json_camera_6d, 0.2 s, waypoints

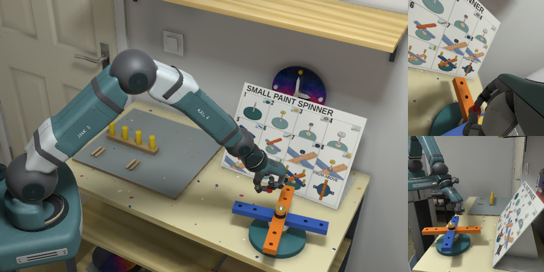R 188 159 1506, -2 82 58, 95 -16 27, 6, tips 18 32 106, 18 61 108, 6 44 63. Camera 1135, 2 -82 -57
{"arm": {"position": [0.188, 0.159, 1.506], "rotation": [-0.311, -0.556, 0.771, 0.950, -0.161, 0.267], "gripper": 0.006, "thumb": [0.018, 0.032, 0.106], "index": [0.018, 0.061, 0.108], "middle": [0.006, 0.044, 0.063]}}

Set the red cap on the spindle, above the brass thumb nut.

{"arm": {"position": [0.213, 0.185, 1.482], "rotation": [-0.261, -0.557, 0.788, 0.965, -0.134, 0.225], "gripper": 0.000, "thumb": [0.019, 0.036, 0.104], "index": [0.019, 0.054, 0.105], "middle": [0.007, 0.045, 0.063]}}
